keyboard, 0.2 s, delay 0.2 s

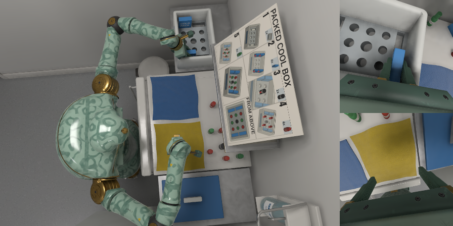R 32 1114 52, 0 100 0, 5 0 -100, 110. L 102 1178 573, 54 84 3, 9 -3 -100, 24. Base. Camera 1277, 0 98 21, 100 0 0

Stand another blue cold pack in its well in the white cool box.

L> x23
